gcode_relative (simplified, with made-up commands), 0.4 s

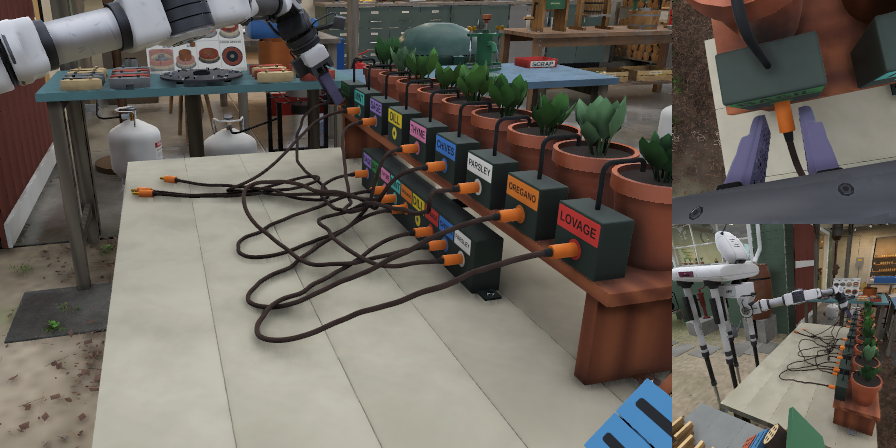R 899 406 145, 49 1 -87, 2 -100 -1, 27. Base. Camera 544 -944 388, 24 90 -36, 97 -26 0

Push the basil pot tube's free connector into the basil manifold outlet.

G91 G1 X-62.0 Y-4.2 Z6.0 A0.0 B-0.2 C15.1 S27.1
